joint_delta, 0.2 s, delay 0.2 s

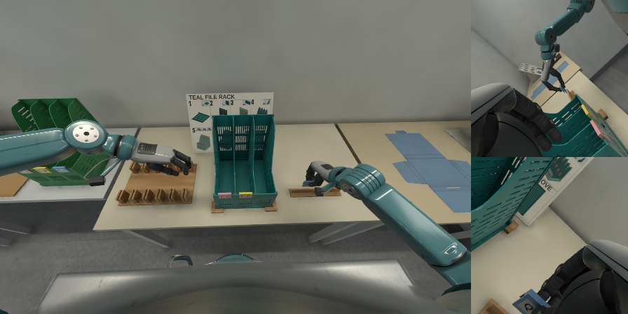R joints -3 47 -14 124 22 -67 37, 396 -302 141, 0 0 -100, 100 0 0, 3, tips 15 37 124, 21 55 125, 4 55 125. L joints 86 67 -102 116 130 -35 -69, 378 157 270, 5 -31 -95, -5 95 -31, 18, tips 15 -31 124, 21 -63 125, 4 -63 125. Torso joints 382. Base. Camera 119 -3 680, 60 -2 -80, -4 -100 0

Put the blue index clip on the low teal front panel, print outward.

R589391391607396298546497t501509497i499494498m501497499 L500500500500500500499500t500500500i500501500m500501500 B500500500
